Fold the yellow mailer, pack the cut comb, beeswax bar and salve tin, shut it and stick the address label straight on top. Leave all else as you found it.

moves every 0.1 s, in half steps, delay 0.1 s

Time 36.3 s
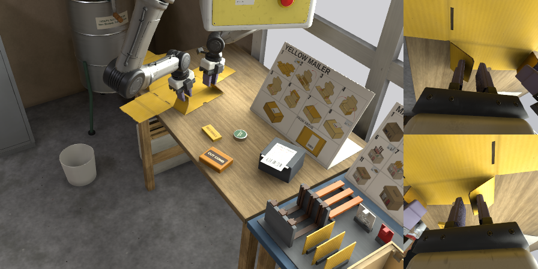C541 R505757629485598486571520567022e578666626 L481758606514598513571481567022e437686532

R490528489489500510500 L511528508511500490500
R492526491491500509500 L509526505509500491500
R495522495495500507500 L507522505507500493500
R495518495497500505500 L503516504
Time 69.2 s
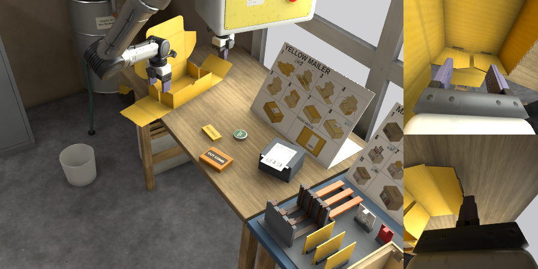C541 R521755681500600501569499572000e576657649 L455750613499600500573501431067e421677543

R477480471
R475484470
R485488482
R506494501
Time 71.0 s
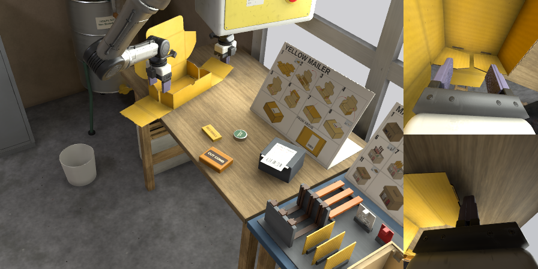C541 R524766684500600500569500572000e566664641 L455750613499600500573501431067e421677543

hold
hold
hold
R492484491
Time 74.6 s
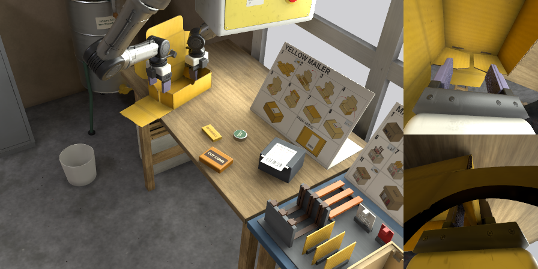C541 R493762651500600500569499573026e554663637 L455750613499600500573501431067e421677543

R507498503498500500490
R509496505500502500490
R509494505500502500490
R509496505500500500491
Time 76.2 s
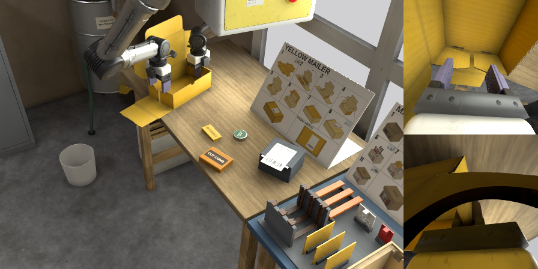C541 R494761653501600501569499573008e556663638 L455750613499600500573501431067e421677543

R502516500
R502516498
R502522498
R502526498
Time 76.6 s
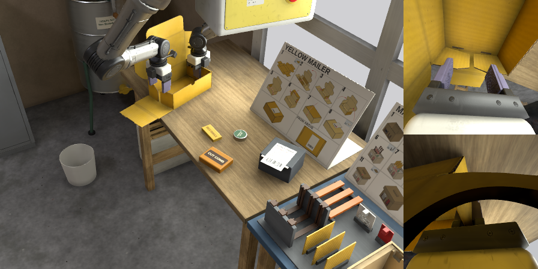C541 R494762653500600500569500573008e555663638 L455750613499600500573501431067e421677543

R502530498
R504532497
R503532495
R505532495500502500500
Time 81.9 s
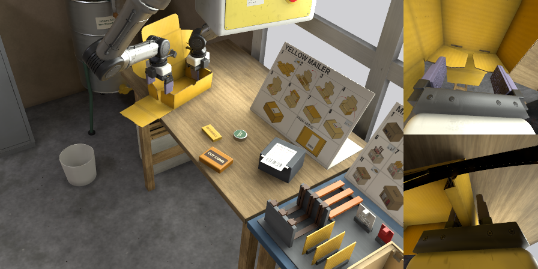C541 R494764653499600500568501573025e554665636 L455749612499600500573500432087e420677542

L499512496
L500512498
L499512496
L499514496
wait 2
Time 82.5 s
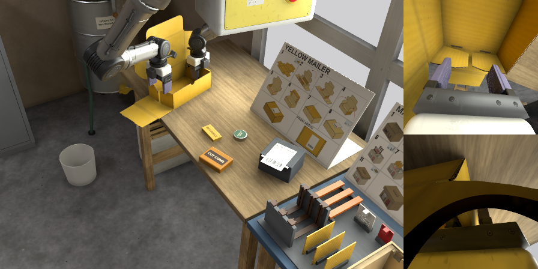C541 R493764653499600500568501573025e554665636 L455750612499600500573501432073e421677542

R504500497
R505494495500502498493
R505492495
R504494499502500500475
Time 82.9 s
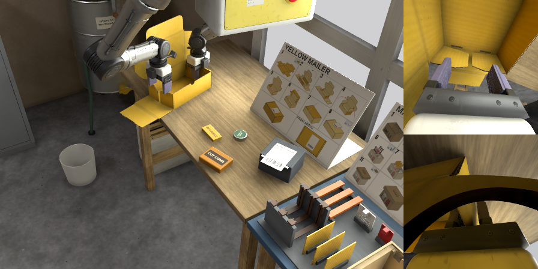C541 R494762653500600499569501573025e555664637 L455750612499600500573501432073e421677542

R504494501
R504494501
R502494502
R500494498
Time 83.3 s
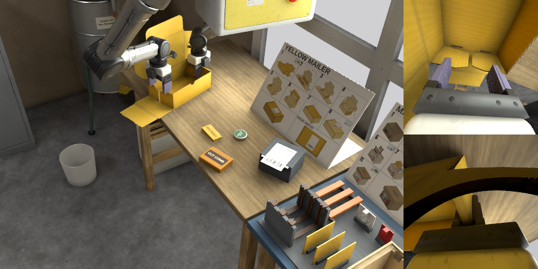C541 R494761653500600501569499573009e556663638 L455750612499600500573501432073e421677542

R500492498e500492510
hold
hold
hold
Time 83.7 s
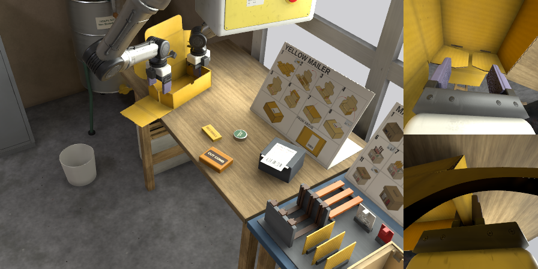C541 R494761653501600502568498573008e556662639 L455750611499600500573501432073e421677542

R500504500
R500512500
R500516498
R500516498
R500520498
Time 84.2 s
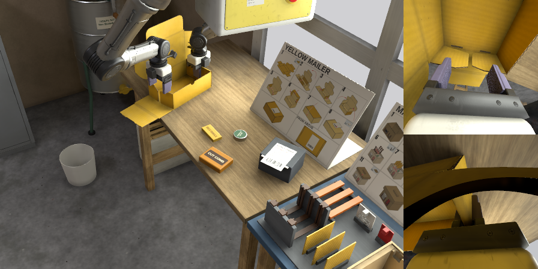C541 R494762653500600500568500573008e555663638 L455750612499600500573501432073e421677542

R500526498
R502530498
R501532496
R501532496
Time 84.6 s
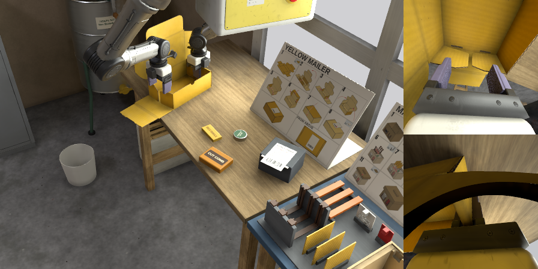C541 R494763653500600500568500573009e554664637 L455750612499600500573501432073e421677542

R501532496
hold
R503530493500500500519
hold
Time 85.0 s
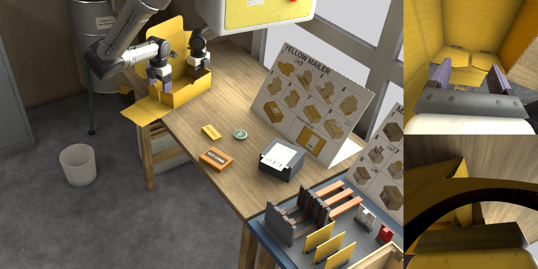C541 R494764653500600500568500573009e554664636 L455750612499600500573501432073e421677542

hold
hold
hold
hold
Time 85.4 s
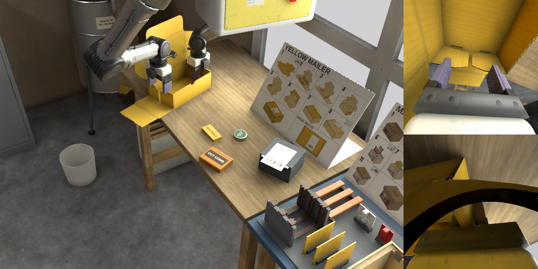C541 R494764653500600500568500573024e553665636 L455750612499600500573501432073e421677542

hold
hold
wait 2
R503516495
R503506495
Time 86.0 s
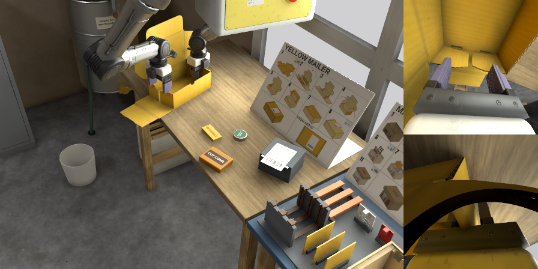C541 R494764653500600500568501573028e554665636 L455750612499600500573501432073e421677542

R503494495
R503488495
R504490497
hold
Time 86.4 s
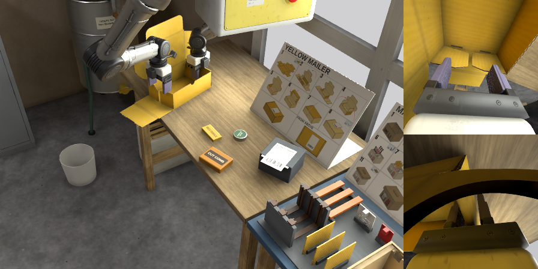C541 R494762653500600500568500573028e555663638 L455750612499600500573501432073e421677542

hold
hold
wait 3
R502502502
hold
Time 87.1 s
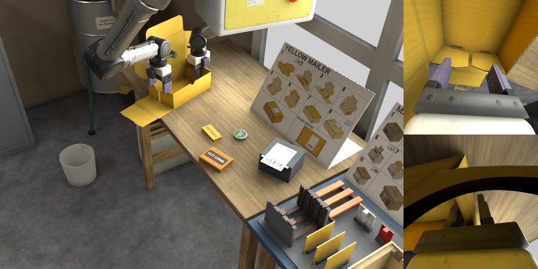C541 R494762653500600500568500573028e556663638 L455750612499600501573501432073e421677542

hold
hold
R503498504509500492505
R505494505518500485508
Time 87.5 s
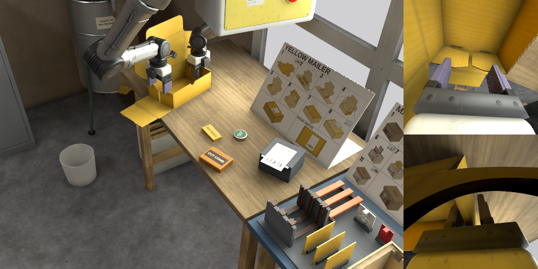C541 R494762653501600501568499573028e556663638 L455750612499600501573501432073e421677543

R507494505519500481500
R509494507519500481500
R507494505519500483500e470490493
R507494505516500483500
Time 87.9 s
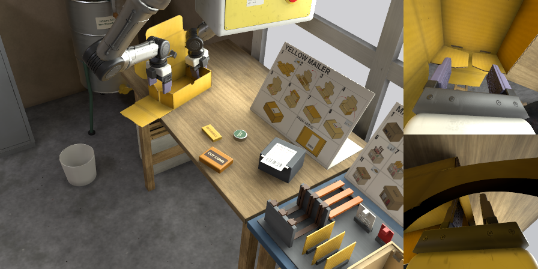C541 R496760654515597517566477571036e549661637 L455750612499600500573501432073e421677542

R505496505509500491500
R507502505
R505508503
R502510500
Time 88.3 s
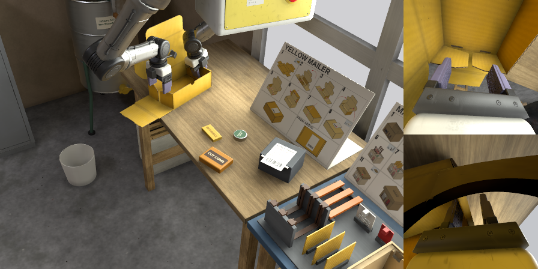C541 R496760656519596521565471570036e547661635 L455750612499600500573501432073e421677543

R502508500
hold
hold
hold
R502508500
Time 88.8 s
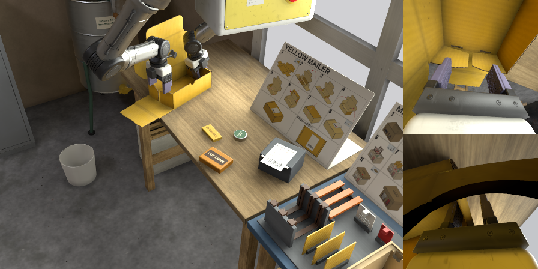C541 R496761656519596521565472570036e547662635 L455750612499600501573501432073e421677543

R502514500
R502516500
R502516500
R504518499502500500500
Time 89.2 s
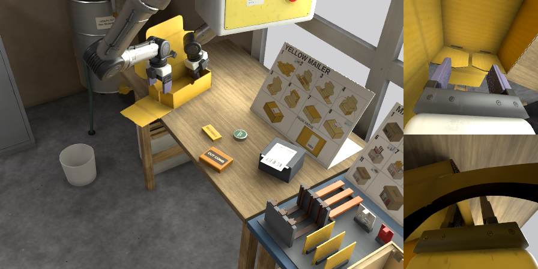C541 R496763656519596521565472570036e546663633 L455750612499600501573501432074e421677543

R504520499
R504522501
R506524501
hold
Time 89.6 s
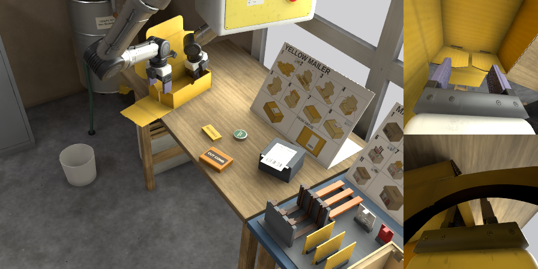C541 R496764656519596521566472570036e545664631 L455750612499600500573501432073e421677543

hold
R504508499
R502496498500500498497
R499490494495500505500
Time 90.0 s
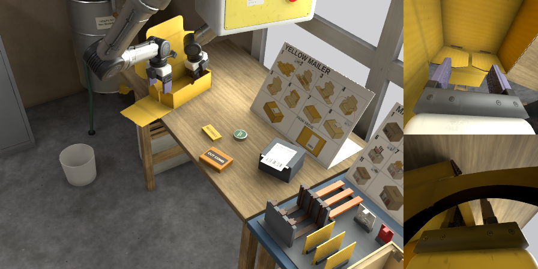C541 R496764656520596521565471570036e546664632 L455750612499600500573501432073e421677543

R495488493488500512500
R495492493482500517494
R492498491479500520493
R495502493479500520500
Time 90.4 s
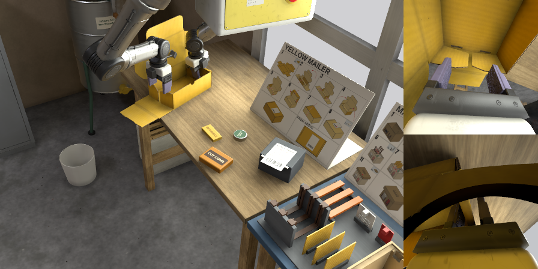C541 R495762654508599509568488572026e552663637 L455750612499600500573501432073e421677543

R495504493481500517500
R499502496488500512500
hold
hold
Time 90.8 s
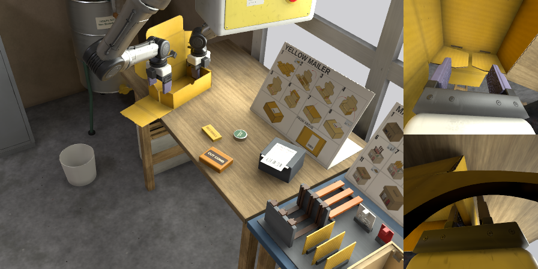C541 R494762653499600500568500573026e555664637 L455750612499600500573501432073e421677543

hold
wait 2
R500516500 L492484489500492500491
R500526500 L482460479500480500460
R497520494 L461470462500460500460
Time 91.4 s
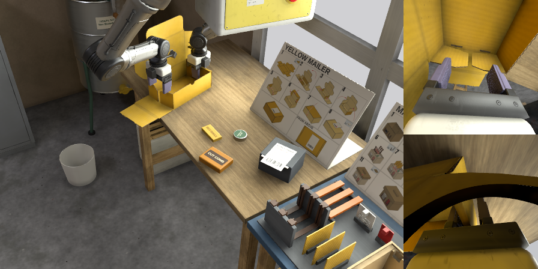C541 R495763654499600500568500573026e555664636 L455748611500600500575501433074e420676541

L447496446500440500460
L443514438498430500460
L444520442500428500460
L449524447500428500460
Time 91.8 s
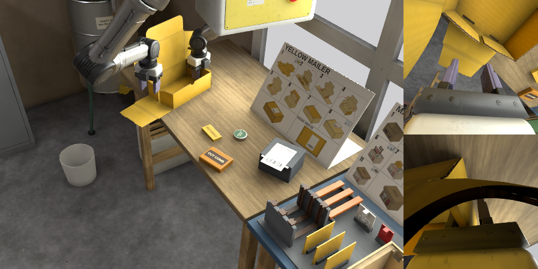C541 R494764654499600500568501573026e554665636 L445746601499600500595501468043e416673529

L453528449500428500466
L456530454500428500500
L456532454500430500500
L458532456500430500500
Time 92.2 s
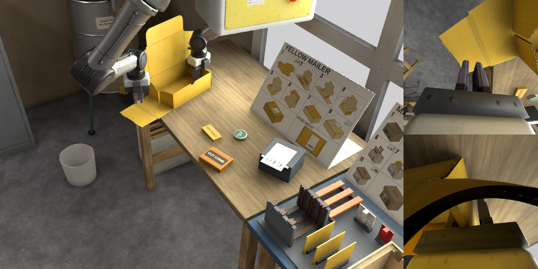C541 R494764654499600500568501573026e554665636 L434752589500600500596500529003e418673515

L460534456500432500500
L466540463500444500500
L475544474500460502500
L488528486500478502500
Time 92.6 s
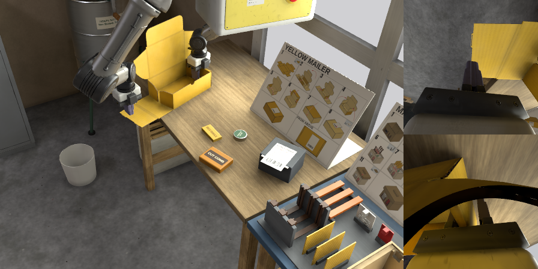C541 R494764654499600500568501573026e554665636 L426761580500600500572500569000e423675509

L495508495
hold
L500500500
L500502500
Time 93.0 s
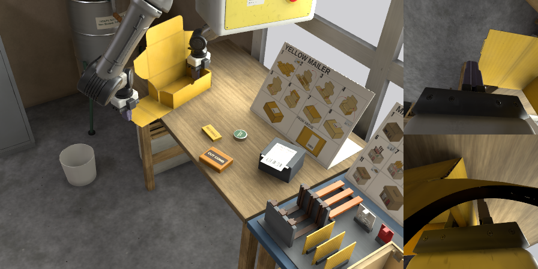C541 R494764654499600500568501573026e554665636 L425763579500600500568500573000e424676509

L500512498
L500524498
L500526498
L498522500
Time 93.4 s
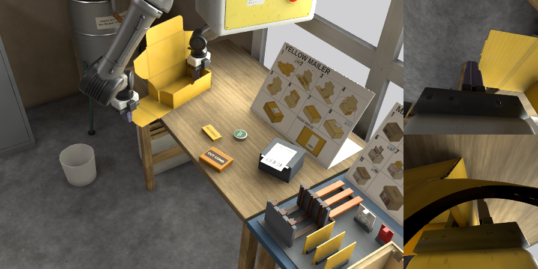C541 R494764654499600500568501573026e554665636 L425767579500600500568500573000e426677510

L498514500
L500508500
L502502502
L505500505
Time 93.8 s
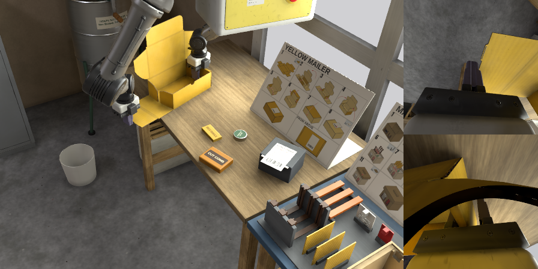C541 R494764654499600500568501573026e554665636 L425770580500600500568500573000e427678511

L505500505
hold
L502498502
hold
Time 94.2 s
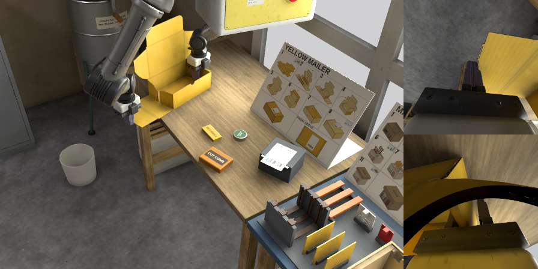C541 R494764654499600500568501573026e554665636 L426770580499600500568501573000e427679512

L502492502
L502486502
L502482502
L505480503
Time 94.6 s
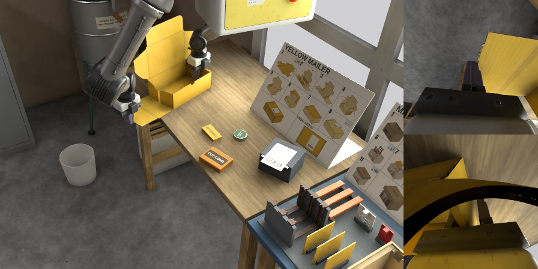C541 R494764654499600500568501573026e554665636 L426767580499600500568501573000e426678511

L505474505e485492496
L507472507
L510468511
L514466514
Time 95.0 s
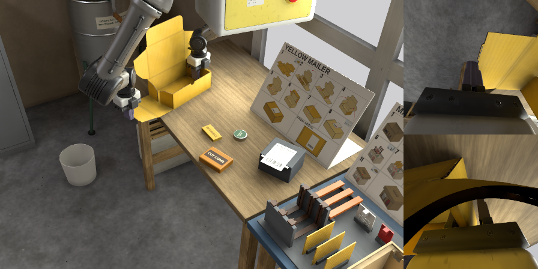C541 R494764654499600500568501573026e554665636 L427762581499600499568501573000e424676510

L517468518
L520472521
R501514496 L522474523
L522478525
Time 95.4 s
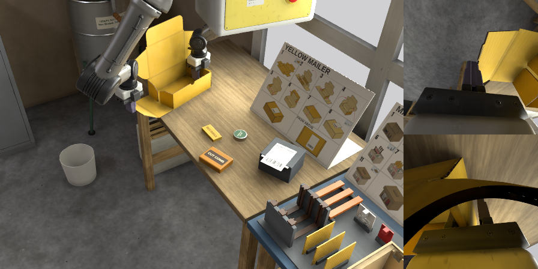C541 R494764654499600500568501573026e554665636 L430755584499600499568501573000e423676511

L522480525
L520482523
L505488505
L483496484
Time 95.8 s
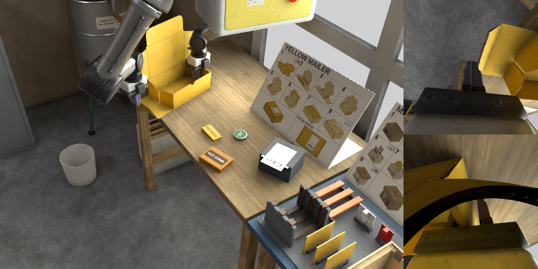C541 R494764654499600500568501573026e554665636 L434751589500600500568500573000e424677512

L466520463
L459544458
L468560467
L481562481
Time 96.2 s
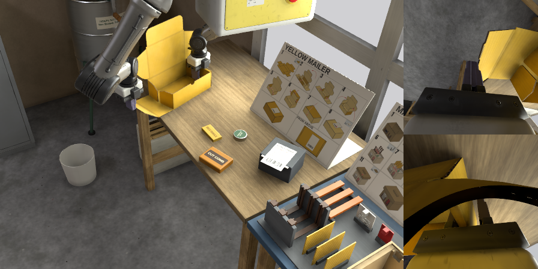C541 R494764654499600500568501573026e554665636 L428755583500600500568500573000e422675509

L494550491
L497532496
L498516498
hold
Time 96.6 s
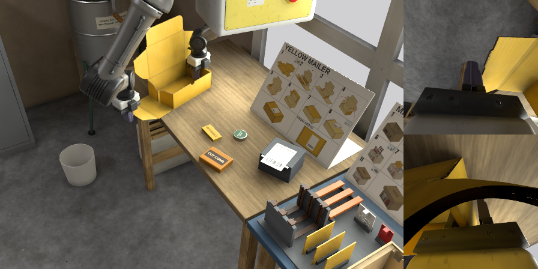C541 R494764654499600500568501573026e554665636 L426766580500600500568500573000e425677510

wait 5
L498500498
hold
hold
hold
L507482507
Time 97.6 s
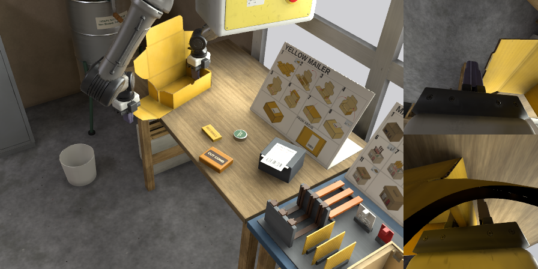C541 R494764654499600500568501573026e554665636 L426767580500600500568500573000e425678510

L517464518
L520452523
L523448527500500498515
L525448526
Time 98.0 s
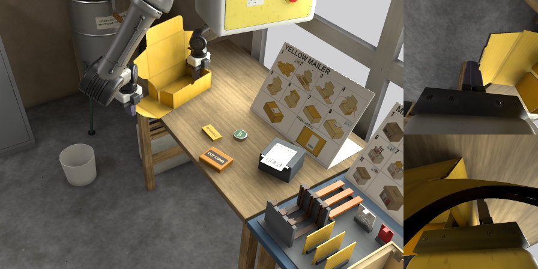C541 R494764654499600500568501573026e554665636 L430757585500600500568500573000e424677511

L522450525500500500530
L523452527504500497500
L527456530507500495536
L532458535509498491500
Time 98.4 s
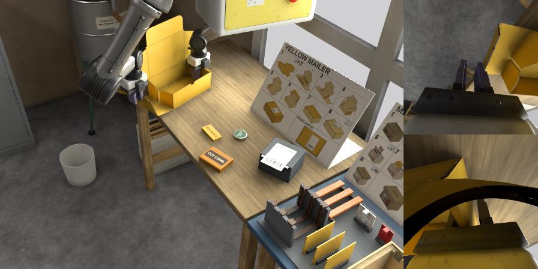C541 R494764654499600500568501573026e554665636 L434748589501600501569498573023e423677512

R501514496500500498500 L537462541512498488533e502504514
L542472544514500486500
L544482548516500485530
L544498546519500483500
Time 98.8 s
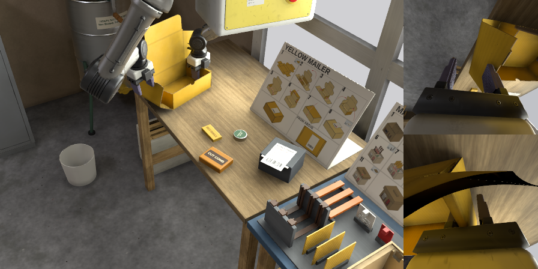C541 R494764654499600500568501573026e554665636 L444740600512599512567483572063e425679515

L539512542519500483506
L539524542518500483500
L542530546518500483500
L537532539514500488500
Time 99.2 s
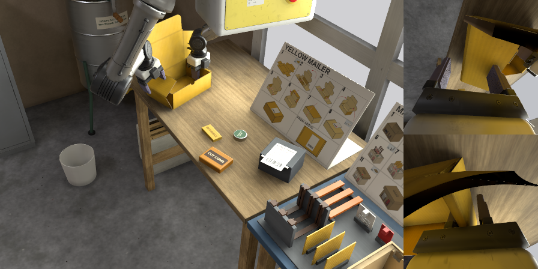C541 R494764654499600500568501573026e554665636 L453745610525593526564464568069e432683519

L529532528511500492494
L522526521504500497500
L514520514494500503494
L509518509489500508500
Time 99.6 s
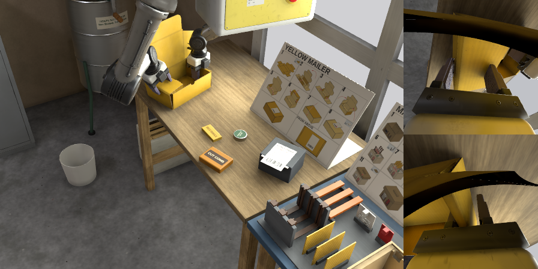C541 R494764654499600500568501573026e554665636 L458750615528591530562459567059e436686522

L502520502488500512500
L500522500484500515500
L497524496482500517495
L500524498484500517500
